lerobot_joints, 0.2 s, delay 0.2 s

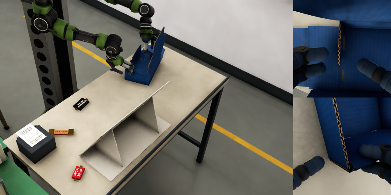R joints -12 -13 94 17 -89 6, 405 -95 841, 48 27 -83, 87 -8 48, 44, tips 0 -31 129, 12 30 131, -12 31 131. L joints -9 -7 93 36 -68 83, 476 115 871, 31 7 -95, -1 -100 -8, 37, tips 0 28 130, 12 -25 131, -12 -28 131. Torso joints 784. Base. Camera 941 -1391 2012, -22 69 -69, 93 35 5
{"right_j1.pos": -12.2, "right_j2.pos": -12.9, "right_j3.pos": 93.8, "right_j4.pos": 17.0, "right_j5.pos": -89.0, "right_j6.pos": 5.5, "right_grip.pos": 35, "right_thumb_x.pos": 0.0, "right_thumb_y.pos": -31.2, "right_thumb_z.pos": 129.4, "right_index_x.pos": 11.5, "right_index_y.pos": 29.7, "right_index_z.pos": 130.8, "right_middle_x.pos": -11.5, "right_middle_y.pos": 30.8, "right_middle_z.pos": 130.9, "left_j1.pos": -8.9, "left_j2.pos": -6.8, "left_j3.pos": 92.8, "left_j4.pos": 35.8, "left_j5.pos": -68.4, "left_j6.pos": 82.6, "left_grip.pos": 29, "left_thumb_x.pos": 0.0, "left_thumb_y.pos": 27.5, "left_thumb_z.pos": 129.5, "left_index_x.pos": 11.5, "left_index_y.pos": -25.0, "left_index_z.pos": 130.5, "left_middle_x.pos": -11.5, "left_middle_y.pos": -28.2, "left_middle_z.pos": 130.6, "t1.pos": 784.3, "forward.pos": 0.0, "left.pos": 0.0, "turn_left.pos": 0.0}

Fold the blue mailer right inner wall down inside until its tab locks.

{"right_j1.pos": -12.1, "right_j2.pos": -12.4, "right_j3.pos": 92.6, "right_j4.pos": 17.2, "right_j5.pos": -89.3, "right_j6.pos": 5.4, "right_grip.pos": 34, "right_thumb_x.pos": 0.0, "right_thumb_y.pos": -31.5, "right_thumb_z.pos": 129.5, "right_index_x.pos": 11.5, "right_index_y.pos": 34.6, "right_index_z.pos": 132.7, "right_middle_x.pos": -11.5, "right_middle_y.pos": 22.8, "right_middle_z.pos": 128.9, "left_j1.pos": -11.3, "left_j2.pos": -7.8, "left_j3.pos": 94.6, "left_j4.pos": 48.6, "left_j5.pos": -63.8, "left_j6.pos": 83.4, "left_grip.pos": 28, "left_thumb_x.pos": 0.0, "left_thumb_y.pos": 26.6, "left_thumb_z.pos": 129.5, "left_index_x.pos": 11.5, "left_index_y.pos": -26.0, "left_index_z.pos": 130.5, "left_middle_x.pos": -11.5, "left_middle_y.pos": -25.2, "left_middle_z.pos": 130.6, "t1.pos": 783.9, "forward.pos": 0.0, "left.pos": 0.0, "turn_left.pos": 0.0}
